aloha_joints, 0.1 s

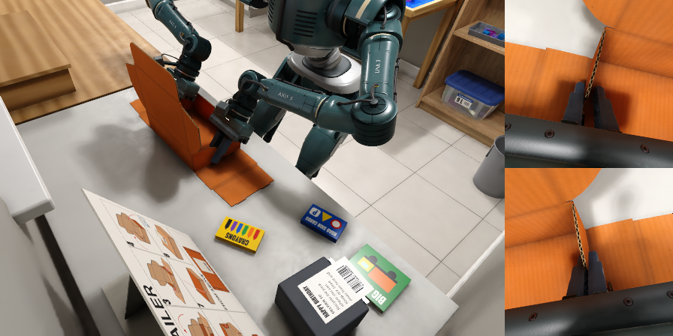R joints 78 38 -98 119 38 -79 90, 480 -115 27, 59 -1 -81, -2 -100 0, 2. L joints 76 38 -96 119 34 -79 88, 481 109 26, 62 -1 -79, -3 -100 0, 14. Torso joints 265. Base. Camera 861 638 653, -49 -49 -72, -74 67 5
[1.321, 0.664, -1.681, 2.080, 0.599, -1.377, 1.532, 0.13, 1.364, 0.664, -1.704, 2.073, 0.666, -1.383, 1.569, 0.02, 0.265, 0.000, 0.000, 0.000]

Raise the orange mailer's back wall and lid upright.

[1.319, 0.663, -1.681, 2.066, 0.597, -1.364, 1.524, 0.13, 1.361, 0.665, -1.705, 2.066, 0.669, -1.375, 1.565, 0.00, 0.265, 0.000, 0.000, 0.000]
